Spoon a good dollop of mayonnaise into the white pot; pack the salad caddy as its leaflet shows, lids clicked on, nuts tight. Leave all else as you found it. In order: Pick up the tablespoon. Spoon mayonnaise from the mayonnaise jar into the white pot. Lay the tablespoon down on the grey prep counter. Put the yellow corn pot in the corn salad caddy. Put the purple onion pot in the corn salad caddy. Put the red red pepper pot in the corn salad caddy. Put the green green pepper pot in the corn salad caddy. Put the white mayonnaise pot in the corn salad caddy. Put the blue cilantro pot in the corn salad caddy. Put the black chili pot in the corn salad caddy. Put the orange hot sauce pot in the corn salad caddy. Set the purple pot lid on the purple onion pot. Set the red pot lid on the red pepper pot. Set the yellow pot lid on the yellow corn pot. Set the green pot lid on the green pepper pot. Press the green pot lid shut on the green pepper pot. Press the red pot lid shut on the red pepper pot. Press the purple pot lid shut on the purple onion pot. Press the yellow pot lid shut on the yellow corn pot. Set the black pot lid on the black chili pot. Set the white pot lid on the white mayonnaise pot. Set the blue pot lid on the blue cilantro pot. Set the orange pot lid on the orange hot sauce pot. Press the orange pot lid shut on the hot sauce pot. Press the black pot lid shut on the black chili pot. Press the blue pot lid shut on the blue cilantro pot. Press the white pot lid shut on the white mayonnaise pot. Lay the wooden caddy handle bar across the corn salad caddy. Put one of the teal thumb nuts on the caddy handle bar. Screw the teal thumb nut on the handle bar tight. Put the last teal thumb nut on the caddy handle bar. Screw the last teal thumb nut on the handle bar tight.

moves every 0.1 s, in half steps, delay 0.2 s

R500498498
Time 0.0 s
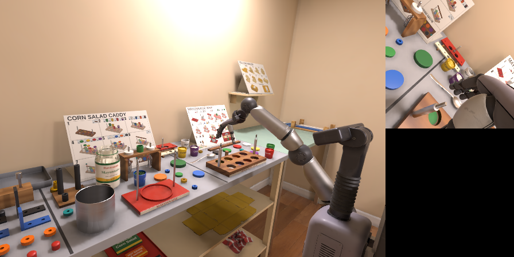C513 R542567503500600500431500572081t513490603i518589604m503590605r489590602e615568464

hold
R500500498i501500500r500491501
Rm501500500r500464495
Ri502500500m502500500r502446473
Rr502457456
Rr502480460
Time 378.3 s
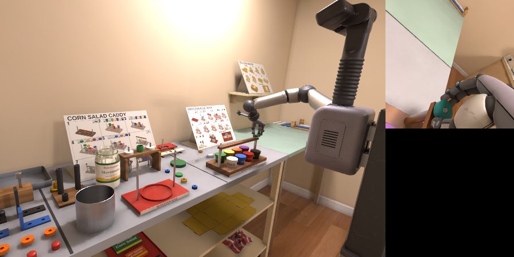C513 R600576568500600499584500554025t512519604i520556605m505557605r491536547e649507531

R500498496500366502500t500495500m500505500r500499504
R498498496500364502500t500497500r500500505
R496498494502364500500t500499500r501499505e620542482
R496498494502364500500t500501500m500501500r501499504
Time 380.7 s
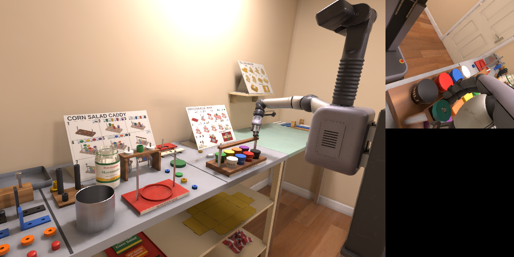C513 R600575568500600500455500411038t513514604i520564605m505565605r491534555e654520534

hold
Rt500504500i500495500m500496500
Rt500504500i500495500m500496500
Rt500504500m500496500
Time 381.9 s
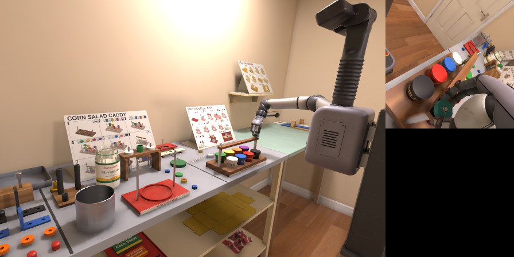C513 R600575568501600500421501438021t511523604i520556605m505557605r492534553e669519532

R498498498500630502500t505520493i497488496m500490496r500500498
R498498500502622504500t504517494i497489497m500491497r500500498
R498498500502616502500t504516495i498490497m500493497r500500498
R500498498502614502500t503515496i498489497m500493498r500501498
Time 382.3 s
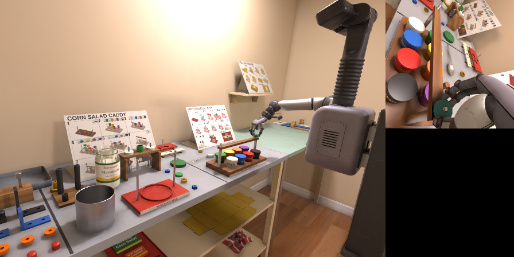C513 R600576568502600499401502516021t512523604i520557605m505557605r492534550e683519526

R500498498500614502500t502514496r500501498
R500498500500620502500m500494498
R500498500502626500500t503514496i498490497r500501499
R500498500502632500500t503515496i499489497m500493498r500501499
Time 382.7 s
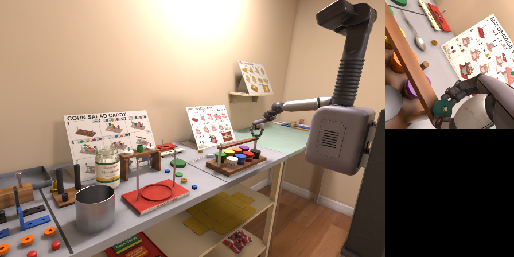C513 R600576568501600499424502565022t512522604i520557605m505557605r492535548e684515525

R500498500504636500500t503517495i498488497m500492498
R502498500504638500500t503519494i498487496m500491497e390450518
R502498500502638498500t503517495i498489497m500493498
R502498500502638498500t502513497i499491498m500496499
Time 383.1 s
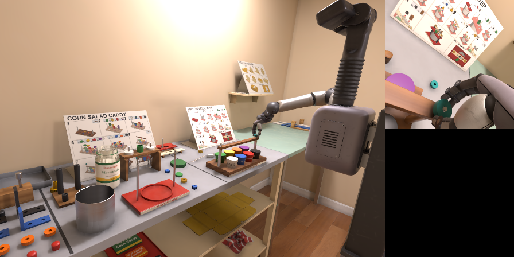C513 R600576568500600499486501599022t513522604i520556605m505556605r491536547e671506528

R502498500502636498500t501512497i499492498m500497499e382492510
R502498498502636500500t501514496
R500498498502626500500t501515496m500497499
R500498498500592500500t502516496
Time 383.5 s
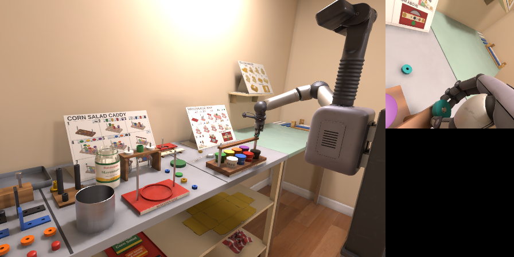C513 R600575568500600499558500582023t513520605i520555605m505555605r491536547e652503530

hold
Rt503516496
R502498498
hold
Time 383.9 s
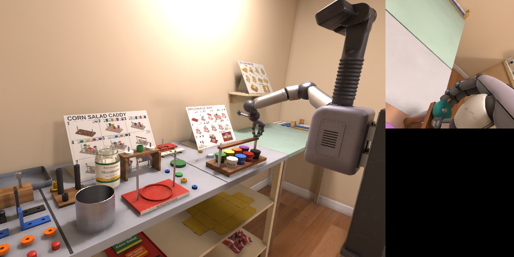C513 R600576568500600499589500546022t512520604i520555605m505556605r491536547e644504530

Rt503515496
Rt502507498i499497499m500498499
R502498498500498500500t500499500i500501500m500501500
R500498498500472500500t500498500i500502500m500502500e520500502
R500498498500434500500t500498500i500503500m500503500
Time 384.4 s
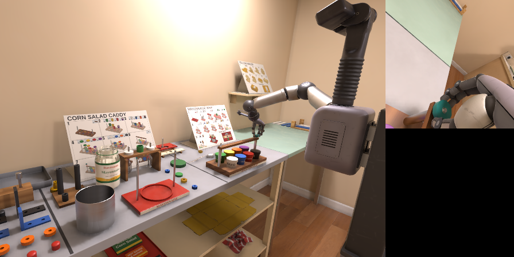C513 R600576568500600499590500545024t512519604i520555605m505556605r491536547e643505530

R500498498500396500500t500497500i500504500m500504500
R500498498500376500500t500494500i500508500m500507500r500499502e600492496
R498496496500368502500t500495500r500498505
R498498494500366502500i500504500r500498505
